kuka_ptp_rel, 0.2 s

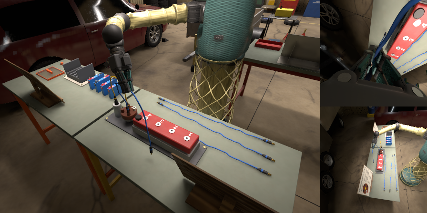R joints 89 50 99 84 95 66 138, 934 -267 387, 37 39 -84, -91 31 -26, 5. Torso joints 823. Camera 1478 140 815, -71 -33 -63, -40 92 -4

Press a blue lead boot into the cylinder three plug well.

GRIP(0.2)
